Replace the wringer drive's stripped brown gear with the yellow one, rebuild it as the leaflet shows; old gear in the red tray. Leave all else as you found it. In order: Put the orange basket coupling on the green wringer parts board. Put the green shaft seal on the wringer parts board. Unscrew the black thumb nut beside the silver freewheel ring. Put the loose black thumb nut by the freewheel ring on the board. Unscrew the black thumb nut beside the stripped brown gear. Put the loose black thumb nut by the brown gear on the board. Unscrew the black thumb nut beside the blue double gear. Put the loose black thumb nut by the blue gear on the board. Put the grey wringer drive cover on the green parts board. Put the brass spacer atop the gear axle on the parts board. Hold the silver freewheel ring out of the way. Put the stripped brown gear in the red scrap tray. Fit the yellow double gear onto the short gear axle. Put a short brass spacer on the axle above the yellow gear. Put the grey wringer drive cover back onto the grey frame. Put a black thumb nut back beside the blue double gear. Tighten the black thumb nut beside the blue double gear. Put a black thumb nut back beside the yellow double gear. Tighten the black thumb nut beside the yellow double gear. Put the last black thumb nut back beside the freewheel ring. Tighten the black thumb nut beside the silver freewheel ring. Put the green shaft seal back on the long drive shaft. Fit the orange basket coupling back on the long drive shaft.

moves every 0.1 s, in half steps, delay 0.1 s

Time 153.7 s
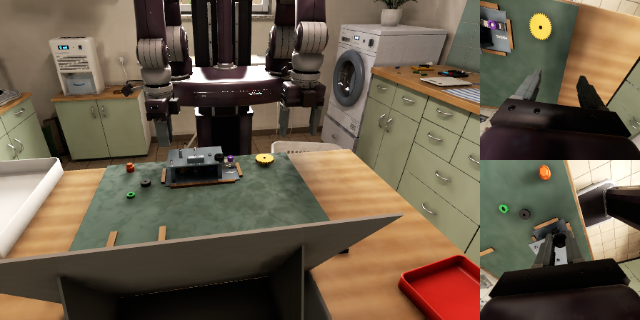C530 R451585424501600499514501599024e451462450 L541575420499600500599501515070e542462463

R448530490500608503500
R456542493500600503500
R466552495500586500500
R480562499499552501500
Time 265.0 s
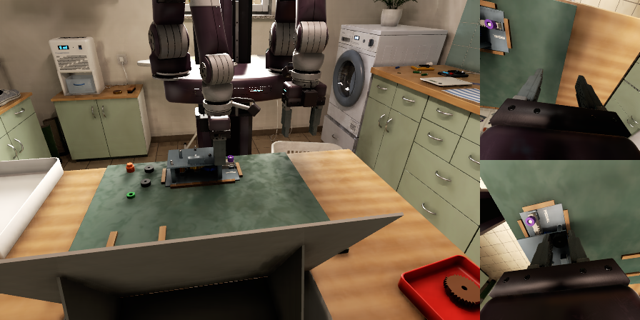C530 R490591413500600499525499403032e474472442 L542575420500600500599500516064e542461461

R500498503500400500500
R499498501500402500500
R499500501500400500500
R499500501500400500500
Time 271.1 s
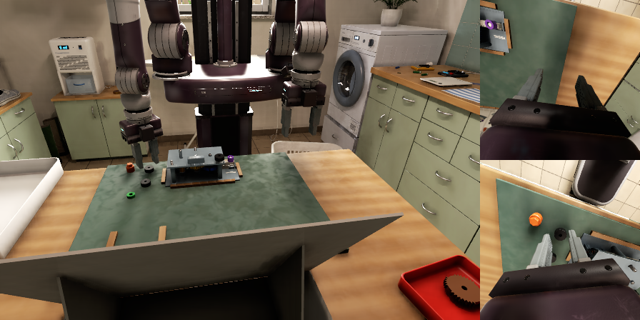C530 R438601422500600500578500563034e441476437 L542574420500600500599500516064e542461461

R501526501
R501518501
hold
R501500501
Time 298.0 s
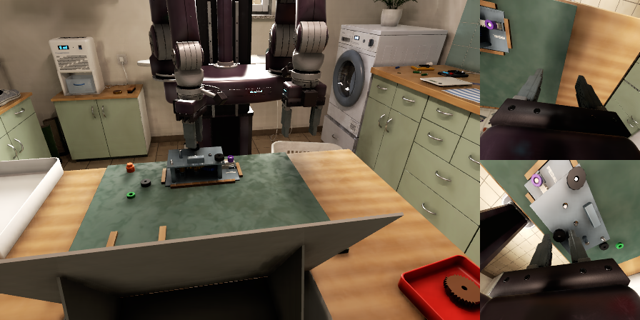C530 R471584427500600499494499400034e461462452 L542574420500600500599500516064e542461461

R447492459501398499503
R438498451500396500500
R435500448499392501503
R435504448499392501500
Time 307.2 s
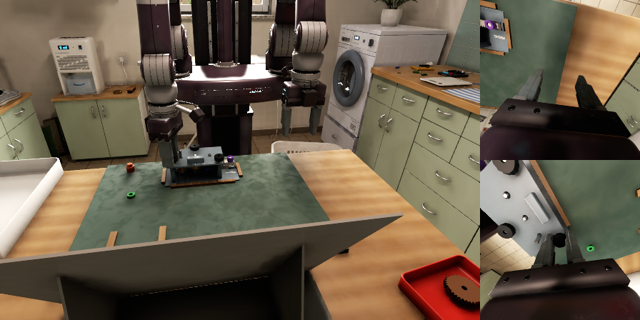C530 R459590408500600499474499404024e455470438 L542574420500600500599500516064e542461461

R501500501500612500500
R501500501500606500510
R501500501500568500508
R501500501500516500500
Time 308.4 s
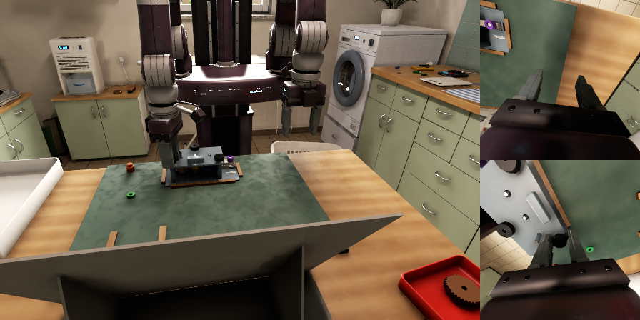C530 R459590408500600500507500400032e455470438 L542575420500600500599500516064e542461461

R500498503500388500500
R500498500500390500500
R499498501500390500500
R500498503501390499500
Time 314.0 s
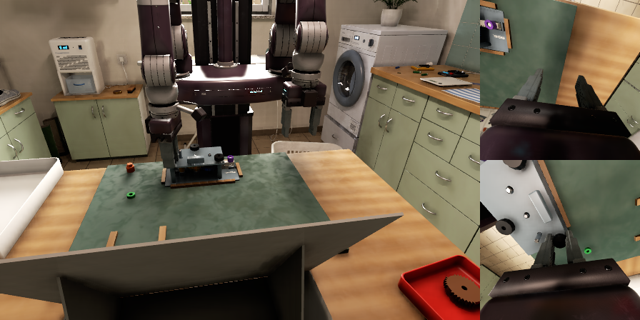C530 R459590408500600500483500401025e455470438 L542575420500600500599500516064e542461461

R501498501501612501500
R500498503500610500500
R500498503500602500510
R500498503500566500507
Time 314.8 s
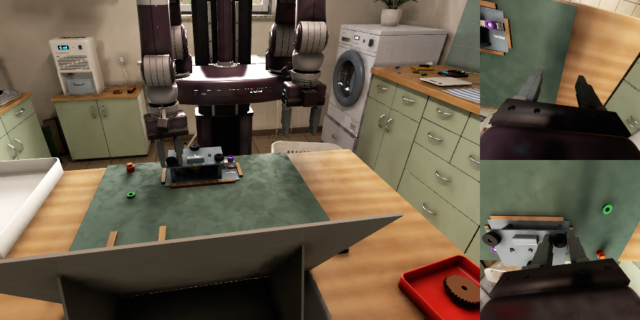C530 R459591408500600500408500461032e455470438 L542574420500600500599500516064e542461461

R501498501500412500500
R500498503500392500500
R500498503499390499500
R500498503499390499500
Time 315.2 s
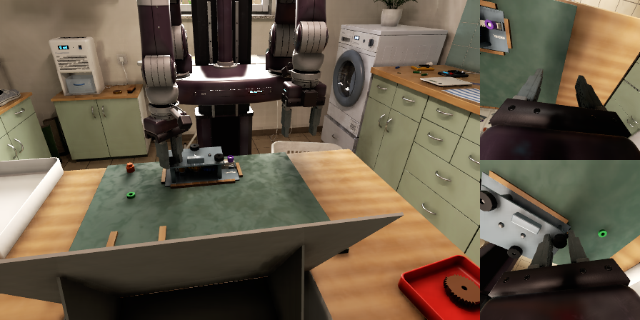C530 R459591408500600500448500415032e455471438 L542575420500600500599500516064e542461461

R500498503500388500500
R500498503500390500500
R500498500501390499500
R500500500501390499500
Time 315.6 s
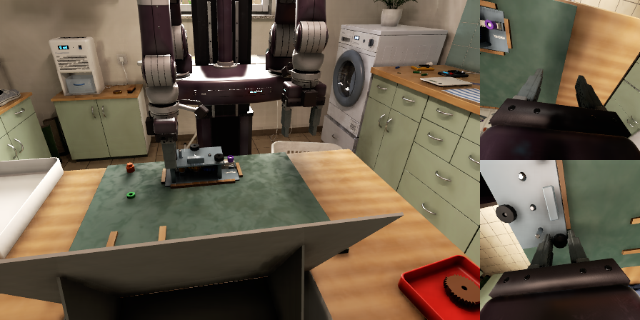C530 R459590408500600500527500404032e455470438 L542575420500600500599500516064e542461461

R500500503500388500500
R500498503499390499500
R500498503500390500500
R500498503500388500500
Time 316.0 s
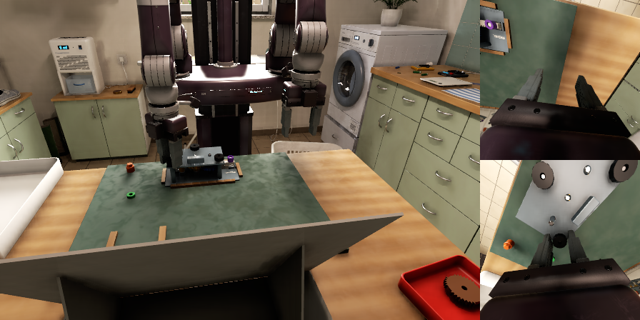C530 R459591408500600500593500464032e455470438 L542575420500600500599500516064e542461461

R501498501500388500500
R500498500500390500500
R499498501500390500500
R500498503501388499500
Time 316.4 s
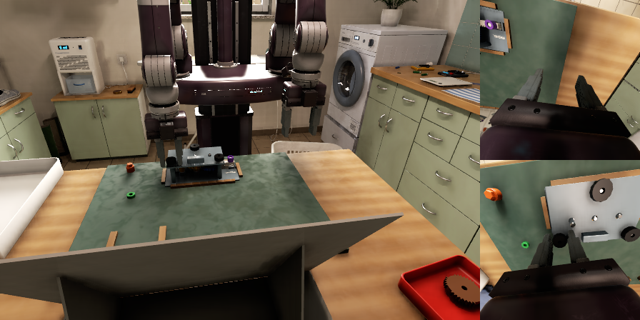C530 R459591407500600500593500536032e455470438 L542575420500600500599500516064e542461461

R500498503501388499500
R500500503500390500500
R500500503499390499500
R501498501499390499500
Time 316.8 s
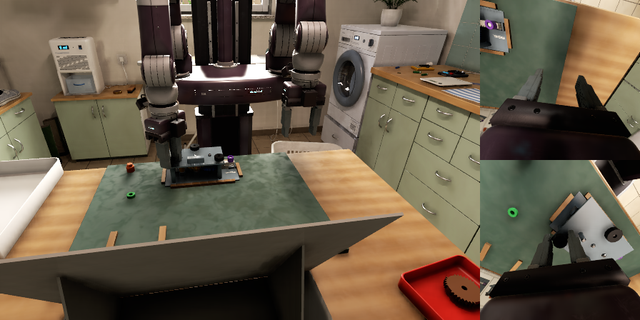C530 R459591408500600500527500596032e455471438 L542575420500600500599500516064e542461461

R500498500500390500500
R499498501500390500500
R500498503500390500500
R500498503499388499500
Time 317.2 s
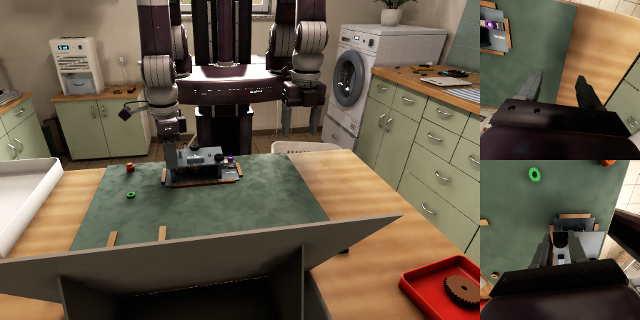C530 R459591407500600500457500590032e455471438 L542575420500600500599500516064e542461461

R500498503499388499500
R500498503500390500500
R501498501500398500500
R500498500500436500500
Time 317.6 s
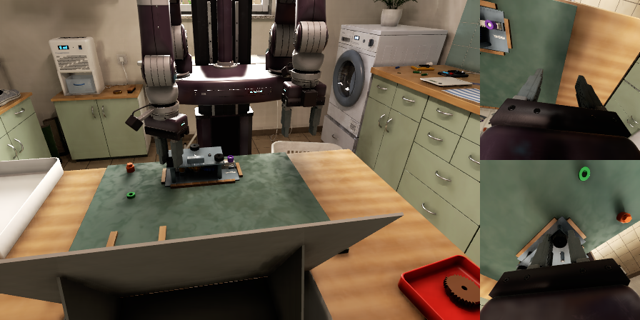C530 R459590408499600500404499529032e455470438 L542574420500600500599500516064e542461461

R499498501499476499500
R500500503
hold
R501498501500502500488
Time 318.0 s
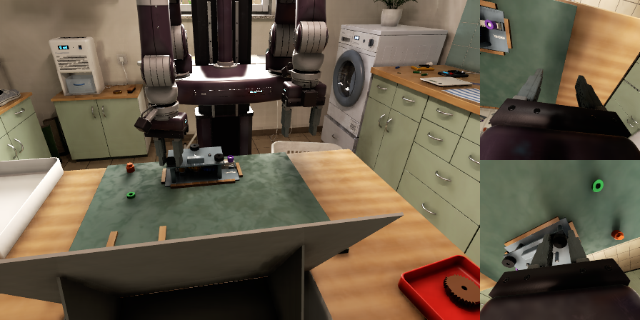C530 R459591408500600500401500510032e455471438 L542575420500600500599500516064e542461461

hold
hold
hold
R500498503500508500500
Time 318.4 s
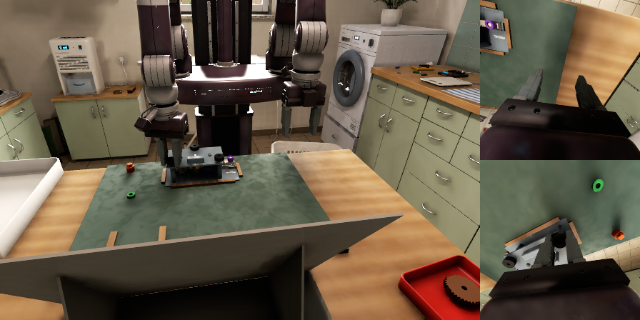C530 R459591408500600500401500511025e455471438 L542575420500600500599500516064e542461461

R500498503500546500493
R500498503500586500504
R500498503501606501500
R500498503501610501500
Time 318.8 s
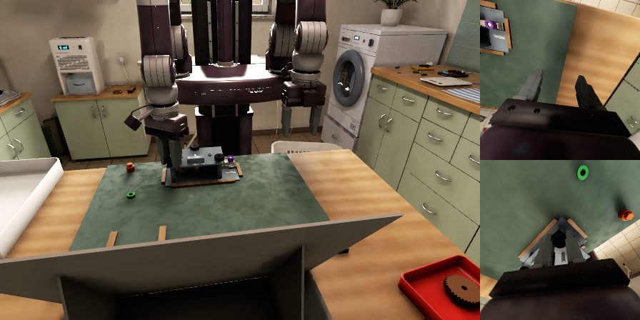C530 R459591408500600500414500552025e455470438 L542575420500600500599500516064e542461461

R500498503501610501500
R500498503501612501500
R500498503501612501500
R500498503501610501500
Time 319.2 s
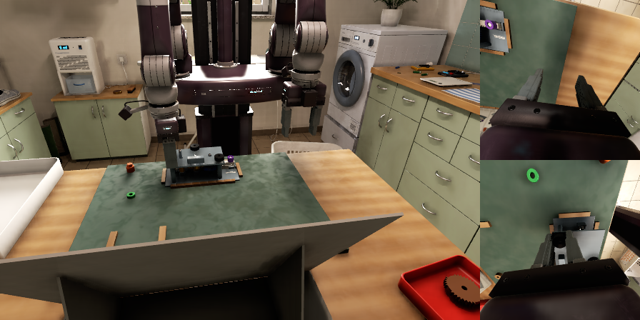C530 R459591408500600499481501598025e455470438 L542575420500600500599500516064e542461461

R500498503501610501500
R500498503501610501500
R501498501501610501500
R501498501500612500500
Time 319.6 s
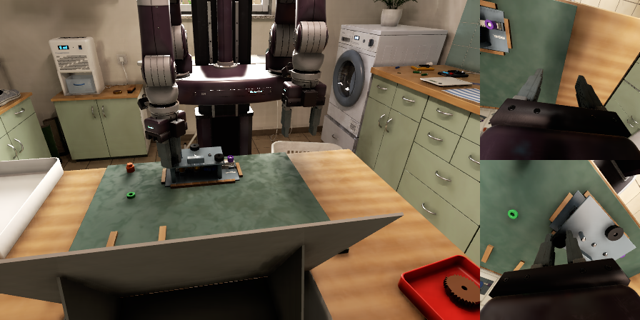C530 R459591408500600500567501575025e455470438 L542575420500600500599500516064e542461461

R499498501500610500500
R499498501500610500500
R501498501500610500500
R501498501500612500500
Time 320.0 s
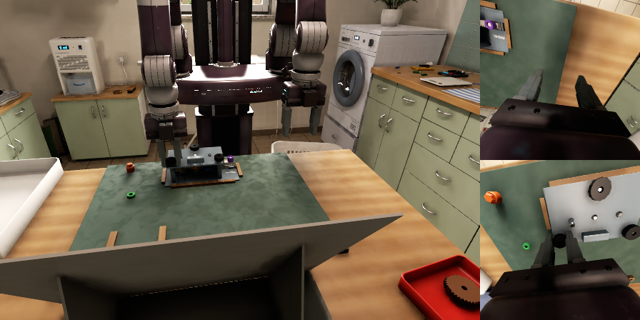C530 R459591408500600500599500512025e455471438 L542575420500600500599500516064e542461461

R501498501500612500500
R500498503500610500500
R499498501501610501500
R499498501501612501500
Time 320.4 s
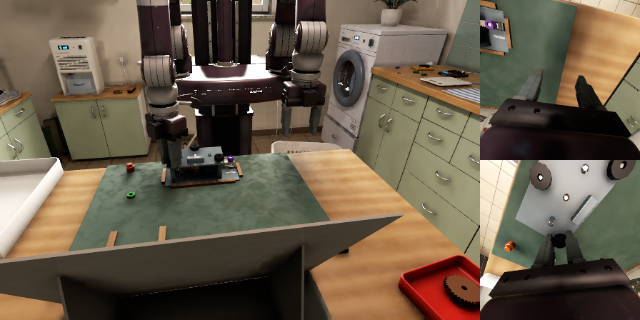C530 R459591408500600500569500427025e455471438 L542575420500600500599500516064e542461461

R500498503500612503500
R500498503500610503500
R501498501500610500500
R501498501500610500500
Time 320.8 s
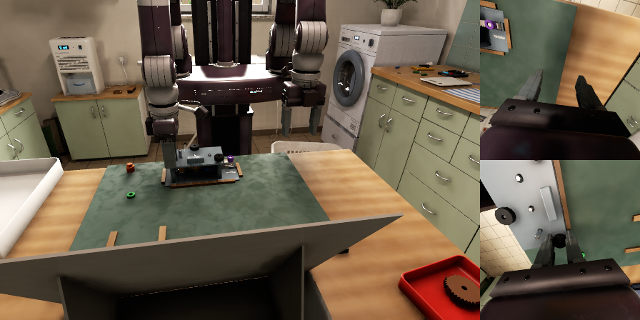C530 R459591408500600500503500400025e455471438 L542575420500600500599500516064e542461461

R501498501500612500500
R500498503500612500500
R500498503500610500500
R500498503501602501510
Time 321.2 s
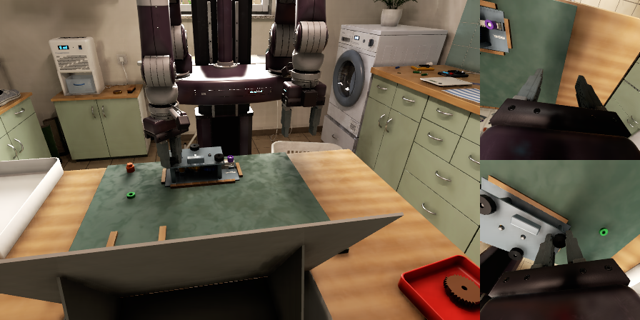C530 R459591408500600500428500430025e455471438 L542575420500600500599500516064e542461461

R500498503501566501507
hold
hold
R500498500500492500500
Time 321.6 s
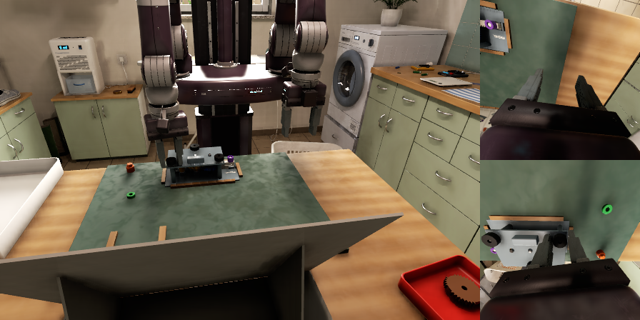C530 R459591408500600500407500463032e455471438 L542575420500600500599500516064e542461461

R500498500500458500500
R500500503499422499500
R500500503499404499500
R500498503500402500500
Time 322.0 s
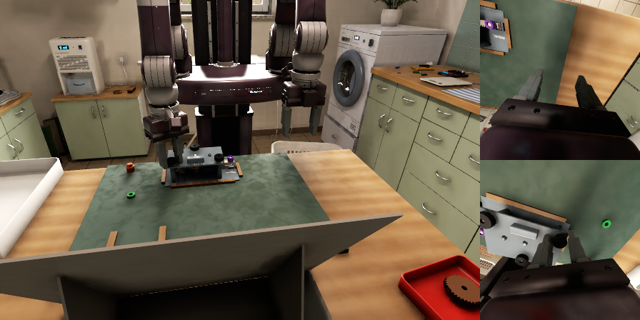C530 R459591408500600500428500430032e455471438 L542575420500600500599500516064e542461461

R501498501500400500500
R501498501500400500500
R499498501500400500500
R499498501501402499500
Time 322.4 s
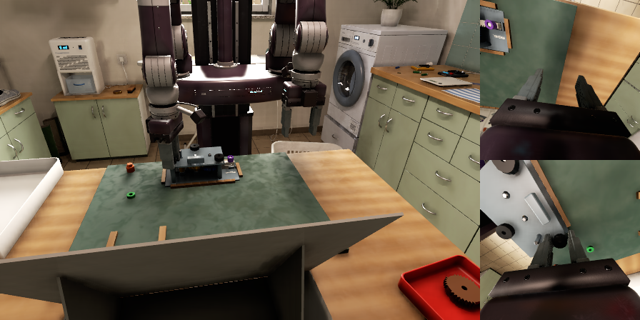C530 R459591408499600500504500400032e455471438 L542575420500600500599500516064e542461461

R500498503501402499500
R500498503499400499500
R501498501499400499500
R501500501500402500500
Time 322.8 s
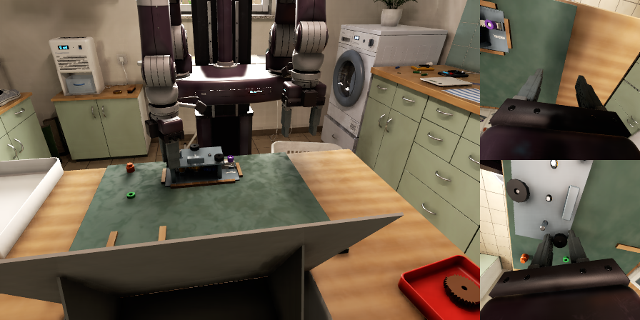C530 R459591408500600499563500423032e455471438 L542575420500600500599500516064e542461461

R500500503500402500500
R500498503500400500500
R500498503500400500500
R500498503500408500500
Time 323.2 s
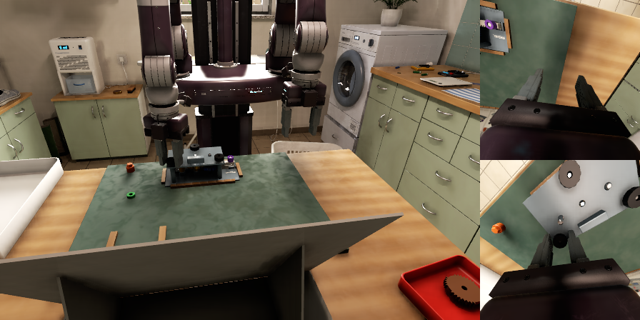C530 R459591408500600499600500495032e455471438 L542575420500600500599500516064e542461461

R499498501500444500500
R500498500500480500500
hold
R500498503500500500488
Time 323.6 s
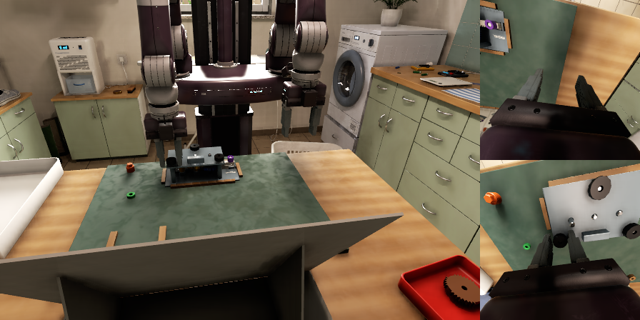C530 R459591407500600500598500521032e455471438 L542575420500600500599500516064e542461461

R500498503
hold
hold
R500498503500508500493
R500498503500546500504
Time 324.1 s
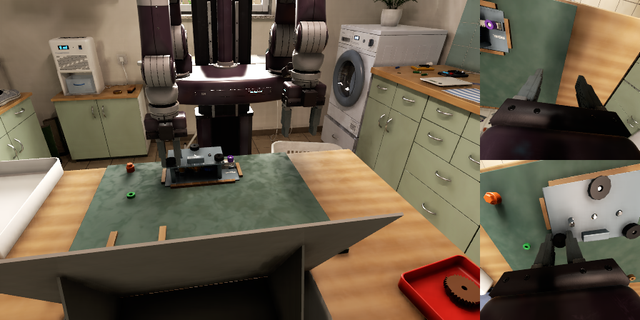C530 R459591407500600500598500520024e455471438 L542575420500600500599500516064e542461461

R500498503500586500500
R500498503500604500500
R500500503501606501500
R501498501501606501500
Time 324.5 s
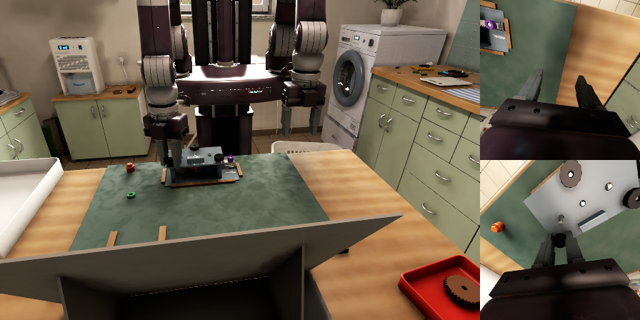C530 R459591408500600500595500469024e455471438 L542575420500600500599500516064e542461461

R501498501500608500500
R501498501500606500500
R500498503501606501500
R500498503501608501500
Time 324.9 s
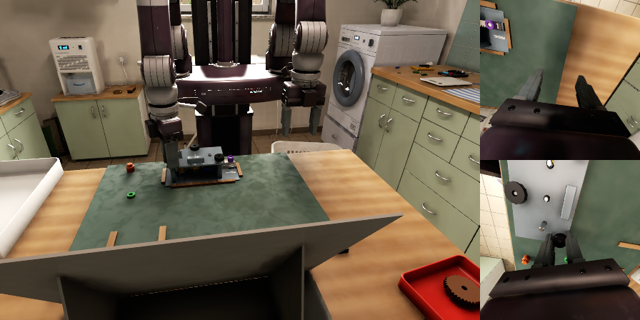C530 R459591408500600500544500410024e455471438 L542575420500600500599500516064e542461461

R500498503501608501500
R501498501501606501500
R501498501501600501500
R501500501500564500500
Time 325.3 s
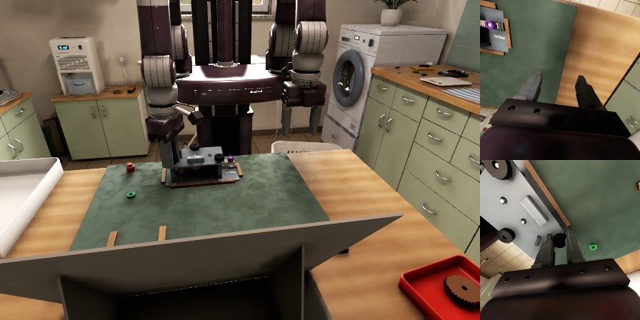C530 R459591408500600500466500406024e455471438 L542575420500600500599500516064e542461461

hold
R500498500500506500500
hold
hold
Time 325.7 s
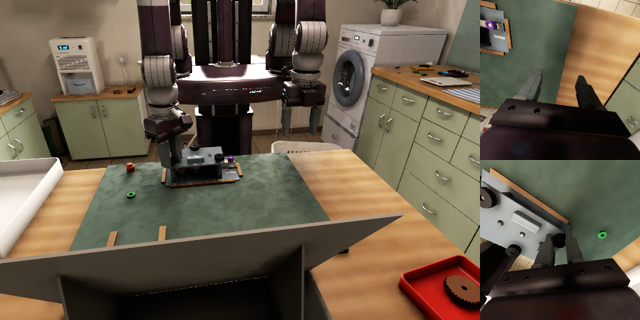C530 R459591408500600500442500419024e455471438 L542575420500600500599500516064e542461461

R500498500500502500510
hold
R500500503
hold
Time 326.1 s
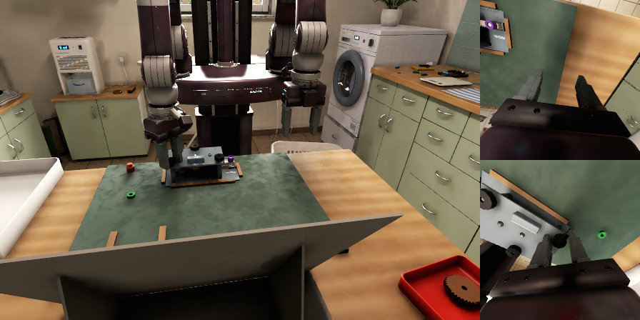C530 R459591407500600500441500419034e455471437 L542575420500600500599500516064e542461461

R500496503500496500500
R500480503500474500500
R499462501500450500500
R489462497500438500500
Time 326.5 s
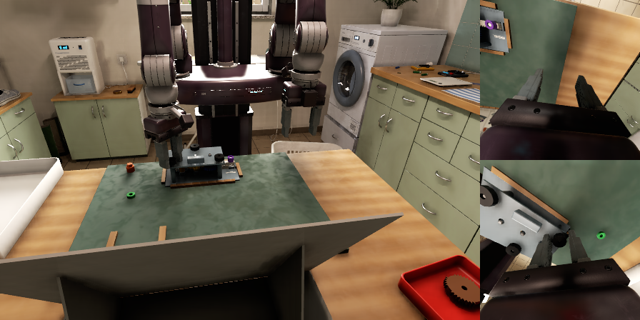C530 R459588407500600500452500412034e455468440 L542575420500600500599500516064e542461461

R474474486500436500503
R451494469500432500500
R429514456501428499500
R419530452500424500500
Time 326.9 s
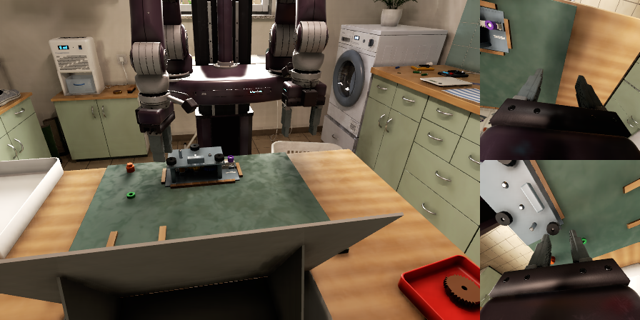C530 R451585403500600500500500400037e449469438 L542574420500600500599500516064e542461461

R423542456499426499500
R438548464497440500500
R455546476499456501503
R477532489499476501500
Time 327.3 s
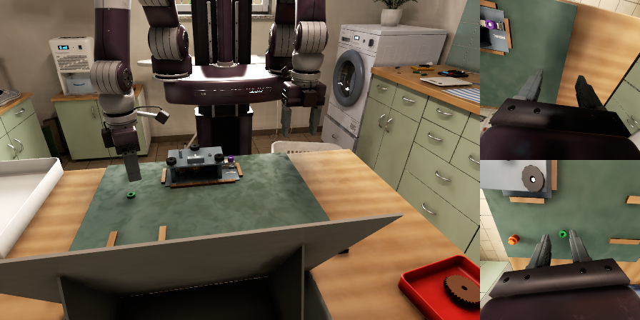C530 R437593394501600500544500410037e442476431 L542575420500600500599500516064e542461461

R493520498
R501510501
hold
R501500501
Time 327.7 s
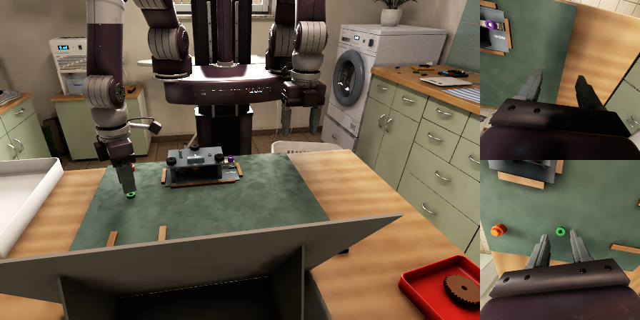C530 R434598393501600500553500415040e440480427 L542574420500600500599500516064e542461461

hold
hold
hold
R503510503499500501493
R503522503499500501492
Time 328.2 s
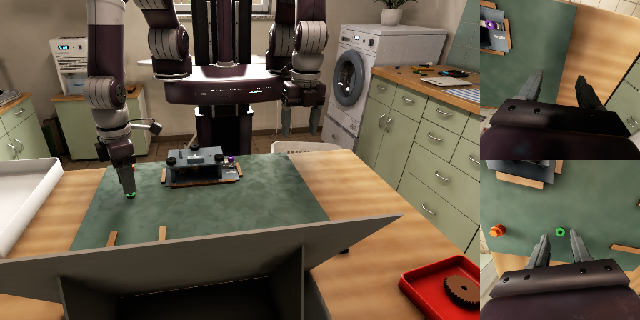C530 R434598392500600500553500415038e440481427 L542574420500600500599500516064e542461461

R503528503
R501526501
R501516501
R500508503
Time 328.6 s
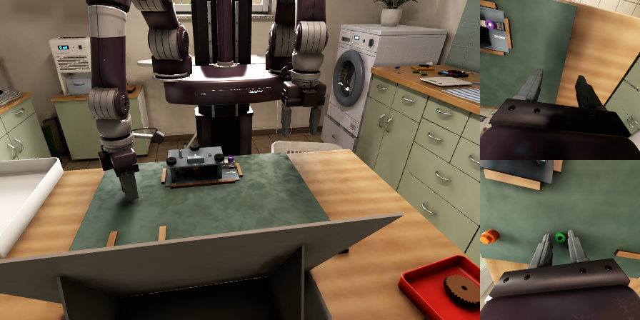C530 R435604392500600500553500415032e440485425 L542575420500600500599500516064e542461461

hold
hold
hold
R501498501500500500484
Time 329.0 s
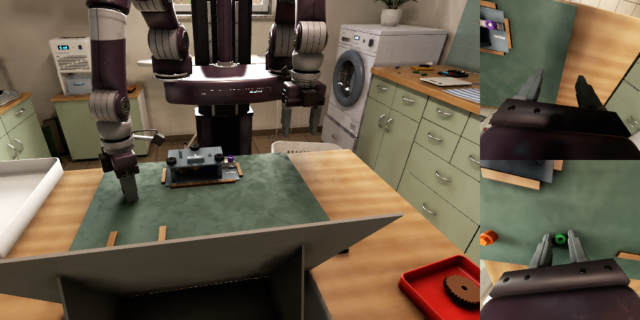C530 R435605393500600499553500415032e440486424 L542574420500600500599500516064e542461461

hold
hold
R501498501499500501497
hold
